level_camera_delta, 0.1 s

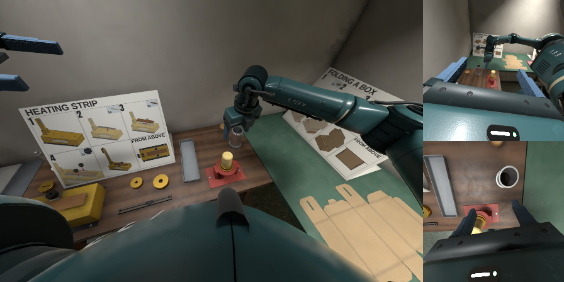R 92 368 376, -5 99 15, 91 -2 42, 78. L -288 85 249, 97 16 20, 19 10 -98, 110. Base. Head 6 48. Camera 524, 0 74 67, 100 0 0

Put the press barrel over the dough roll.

R515516547490486496500 L500500500 B500500500
